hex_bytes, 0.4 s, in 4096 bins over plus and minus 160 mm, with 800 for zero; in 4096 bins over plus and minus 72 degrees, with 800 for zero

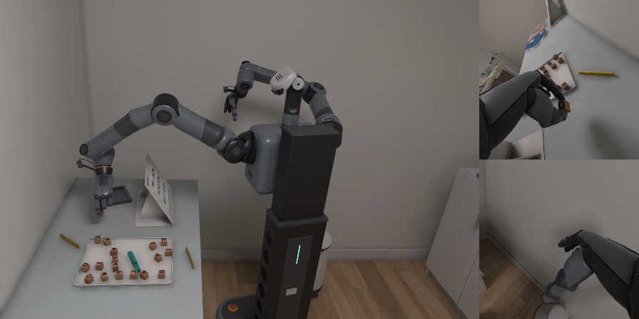R 12 628 1856, 0 100 0, -32 0 95, 96, tips 17 -13 122, 29 106 123, 6 107 125, -18 107 121. L -460 874 1319, 0 100 0, -29 0 96, 7, tips 16 -30 123, 25 -62 124, 6 -44 64, -13 -42 56. Base. Camera 959, 4 42 91, 100 -8 0

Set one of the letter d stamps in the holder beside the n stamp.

80080080080080080000080080080080080080080080080080080080079FDA480D80180BC21FFF800800800800800800800800800800800800800800800
